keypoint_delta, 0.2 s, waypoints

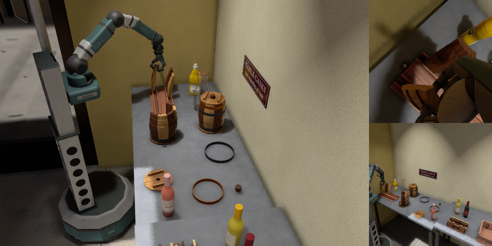R -206 976 1995, -59 80 -10, 79 60 14, 10, tips 18 28 107, 18 61 107, 6 45 67. Base. Camera 1169, 0 58 81, 100 -1 0

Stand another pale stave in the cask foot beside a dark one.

R499489472510507504494495501t500504498i501495497m500500498 B500500500
